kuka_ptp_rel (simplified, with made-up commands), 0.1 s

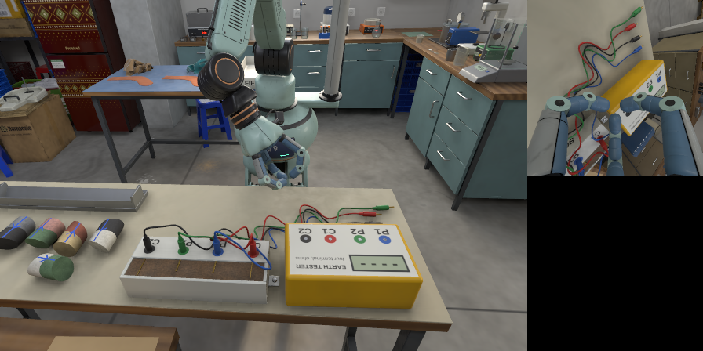R joints 11 25 104 50 49 -78, 518 42 143, 20 53 -82, 80 39 45, 17, tips 0 -17 132, 14 8 132, -14 8 131. Torso joints 281. Base. Camera 1052 30 516, -83 -6 -56, -6 100 -3

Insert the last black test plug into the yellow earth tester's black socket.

PTP_REL {A1 -3.01, A2 1.35, A3 -1.10, A4 -0.29, A5 0.34, A6 2.85}
GRIP(17.6)
SET_thumb({thumb_x 0.0, thumb_y -1.9, thumb_z 0.9})
SET_index({index_x 2.8, index_y 1.7, index_z 1.7})
SET_middle({middle_x -2.8, middle_y 1.9, middle_z 1.6})
